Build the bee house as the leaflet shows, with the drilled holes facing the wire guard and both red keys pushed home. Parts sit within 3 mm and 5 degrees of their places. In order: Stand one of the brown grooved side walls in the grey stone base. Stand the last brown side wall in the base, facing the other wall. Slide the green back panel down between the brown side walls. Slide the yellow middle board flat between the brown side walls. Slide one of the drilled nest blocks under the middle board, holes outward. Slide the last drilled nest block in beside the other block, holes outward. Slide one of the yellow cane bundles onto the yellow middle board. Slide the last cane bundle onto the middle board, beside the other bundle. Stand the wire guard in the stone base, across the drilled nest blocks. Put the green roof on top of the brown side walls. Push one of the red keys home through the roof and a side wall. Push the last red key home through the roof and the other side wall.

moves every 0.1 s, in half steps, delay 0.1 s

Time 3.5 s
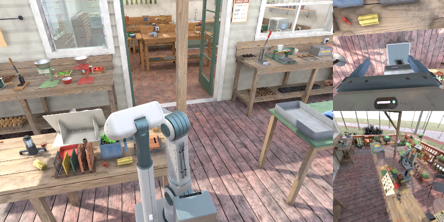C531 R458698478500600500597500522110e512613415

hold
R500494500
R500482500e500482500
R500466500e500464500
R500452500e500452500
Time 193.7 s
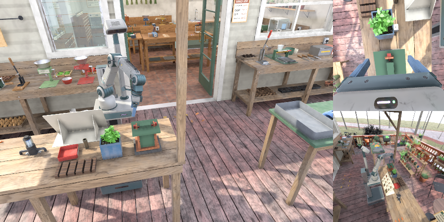C531 R443677551473596495480499598110e407609623

hold
hold
hold
hold
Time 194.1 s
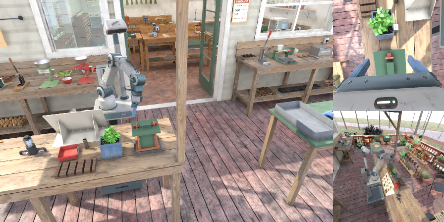C531 R443677551473596495480499598110e407609623

hold
hold
hold
hold
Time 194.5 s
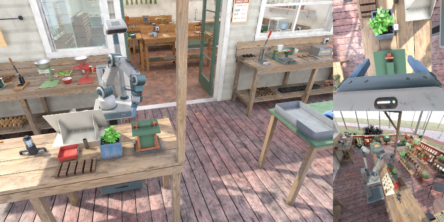C531 R443677551473596495480499598110e407609623

done
